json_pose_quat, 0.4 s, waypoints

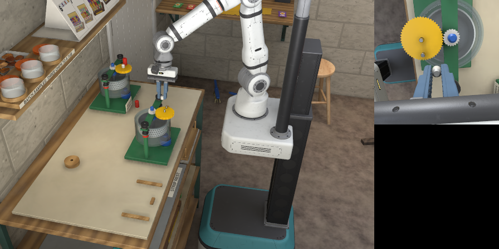R 417 225 238, 1 12 -99, 100 -4 1, 14. Base. Camera 84 1625 1166, 13 -79 -60, -99 -17 1
{"arm": {"position": [0.417, 0.225, 0.238], "rotation": [0.039, -0.718, -0.693, -0.047], "gripper": 0.014}, "base": [0.000, 0.000, 0.000]}

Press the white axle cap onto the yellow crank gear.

{"arm": {"position": [0.398, 0.275, 0.242], "rotation": [0.042, -0.724, -0.687, -0.047], "gripper": 0.007}, "base": [0.000, 0.000, 0.001]}
